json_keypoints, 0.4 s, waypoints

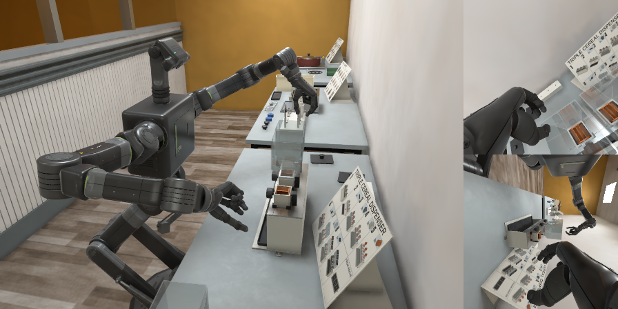R 408 -422 320, 72 23 -66, -27 96 4, 62, tips 15 7 124, 24 84 126, 6 85 125, -10 40 65, -22 39 59. L 515 227 409, -12 -1 -99, -99 3 12, 23, tips 15 -27 124, 24 -66 125, 6 -66 125, -10 -40 66, -22 -39 60. Base. Camera 592 -1166 831, -24 88 -40, 97 25 -4
{"right": {"points": [322.3, -449.1, 399.5, 419.4, -461.1, 318.8, 396.8, -382.1, 321.8], "thumb": [15.0, 7.4, 124.4], "index": [23.6, 83.7, 125.5], "middle": [6.0, 85.5, 125.3], "ring": [-9.6, 40.4, 65.5], "little": [-21.6, 39.1, 59.3]}, "left": {"points": [529.1, 229.1, 528.6, 493.5, 228.2, 412.0, 536.7, 226.8, 406.9], "thumb": [15.5, -27.2, 124.3], "index": [23.7, -65.6, 125.3], "middle": [6.2, -65.8, 125.4], "ring": [-10.0, -40.5, 65.7], "little": [-21.5, -38.7, 59.8]}, "base": [0.0, 0.0, 0.000]}

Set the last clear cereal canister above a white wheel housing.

{"right": {"points": [296.2, -471.8, 387.4, 355.6, -481.5, 280.6, 346.5, -432.4, 282.7], "thumb": [14.9, 24.2, 124.5], "index": [23.6, 68.1, 125.5], "middle": [6.0, 69.8, 125.3], "ring": [-9.6, 40.4, 65.6], "little": [-21.2, 39.2, 58.9]}, "left": {"points": [478.2, 347.1, 558.2, 442.2, 346.2, 441.7, 485.4, 344.8, 436.5], "thumb": [15.5, -27.1, 124.2], "index": [23.8, -66.0, 125.2], "middle": [6.2, -65.9, 125.4], "little": [-21.3, -38.7, 59.8]}, "base": [-0.2, 0.0, 0.000]}
